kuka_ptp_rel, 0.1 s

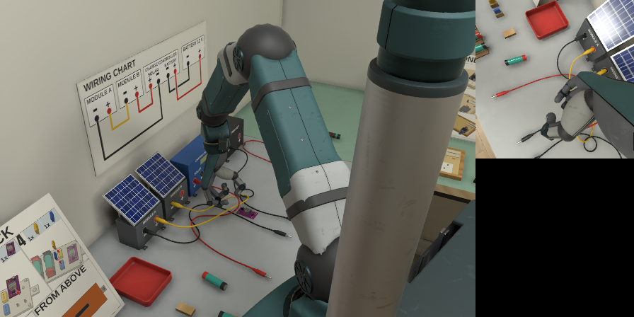R joints 22 44 91 57 -63, 477 -197 119, -61 -33 -72, 49 57 -67, 14, tips 17 26 107, 17 67 108, 6 44 74. Torso joints 686. Base. Camera -156 405 811, 60 -58 -54, -70 -72 0

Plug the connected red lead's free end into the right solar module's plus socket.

PTP_REL {A1 -0.58, A2 -0.92, A3 2.51, A4 0.95, A5 -8.53}
GRIP(14.2)
